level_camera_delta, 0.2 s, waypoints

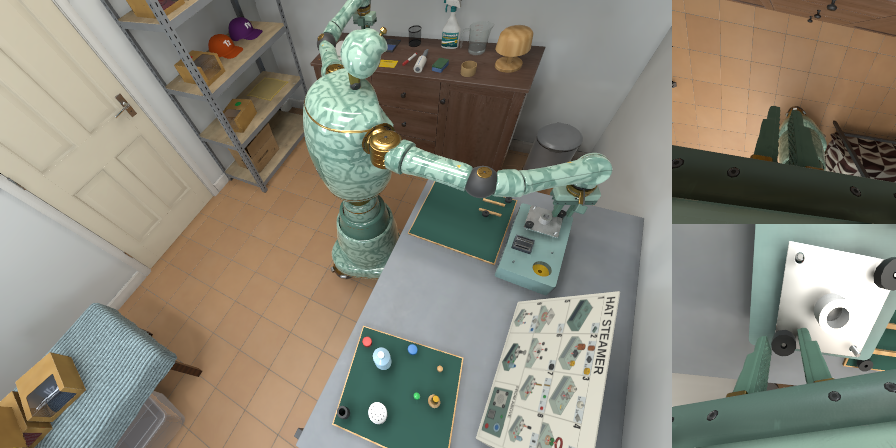R 569 963 605, 0 100 -1, -99 0 14, 30. L -1 839 1731, -1 100 0, 85 1 -53, 11. Base. Camera 1072, -16 81 56, 98 19 0

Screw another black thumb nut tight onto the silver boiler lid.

R500500500500446500500 L500500500 B500500500
